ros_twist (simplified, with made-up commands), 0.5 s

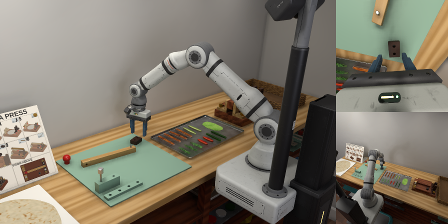R 668 172 63, 0 -1 -100, 94 34 -1, 56. Base. Camera -612 1223 890, 66 -64 -40, -69 -73 4

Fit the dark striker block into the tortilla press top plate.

twist: {linear: {x: 0.005, y: 0.021, z: -0.013}, angular: {x: 0.01, y: -0.01, z: -0.04}}
gripper: {position: 0.056}
cmd_vel: {linear: {x: 0.000, y: 0.000}, angular: {z: 0.000}}
